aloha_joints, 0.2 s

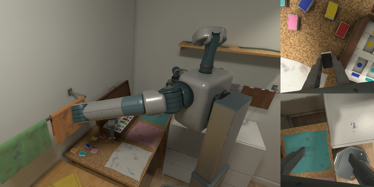R joints 42 59 -42 122 72 -105 -47, 484 -358 215, 0 0 -100, -99 -14 0, 128. L joints 72 49 -104 106 70 -67 119, 529 282 63, 0 0 -100, 83 -56 0, 29. Torso joints 882. Base. Camera -319 782 910, 66 -60 -44, -65 -75 4
[1.261, 0.855, -1.816, 1.857, 1.215, -1.178, 2.076, 0.23, 0.728, 1.025, -0.739, 2.135, 1.256, -1.828, -0.816, 1.00, 0.882, 0.000, 0.000, 0.000]

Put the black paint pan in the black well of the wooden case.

[1.346, 0.811, -1.809, 1.878, 1.288, -1.240, 2.058, 0.21, 0.728, 1.025, -0.740, 2.132, 1.256, -1.828, -0.818, 1.00, 0.882, 0.000, 0.000, 0.000]
